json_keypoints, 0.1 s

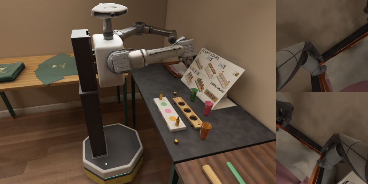R 737 107 96, 0 0 -100, 100 -3 0, 17, tips 15 27 134, 16 75 136, 7 47 80, -11 44 71. L 769 303 63, -1 0 -100, -100 3 1, 5, tips 16 -35 133, 17 -66 134, 7 -47 79, -11 -44 70. Base. Camera -53 -1067 670, 23 81 -54, 96 -27 0
{"right": {"points": [737.6, 107.6, 216.2, 718.6, 107.8, 96.3, 755.9, 106.5, 96.1], "thumb": [14.7, 27.4, 134.4], "index": [16.2, 74.6, 135.5], "middle": [7.2, 47.0, 80.5], "ring": [-10.7, 43.7, 71.2]}, "left": {"points": [770.0, 302.9, 182.7, 756.8, 303.2, 62.8, 781.6, 302.5, 62.6], "thumb": [16.2, -35.3, 132.9], "index": [17.4, -65.7, 133.9], "middle": [6.7, -47.0, 78.5], "ring": [-10.7, -43.7, 69.9]}, "base": [0.0, 0.0, 0.000]}

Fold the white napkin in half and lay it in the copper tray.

{"right": {"points": [749.5, 108.1, 208.7, 731.4, 108.4, 88.6, 768.1, 107.2, 88.7], "thumb": [14.5, 27.4, 134.4], "index": [16.2, 74.5, 135.5], "middle": [7.1, 47.0, 80.6], "ring": [-10.7, 43.7, 71.3]}, "left": {"points": [774.2, 303.4, 165.4, 757.9, 304.0, 45.4, 791.0, 303.0, 45.4], "thumb": [15.0, -29.8, 134.1], "index": [16.3, -71.3, 135.4], "middle": [6.7, -47.0, 80.5], "ring": [-10.8, -43.2, 71.2]}, "base": [0.1, 0.1, 0.000]}
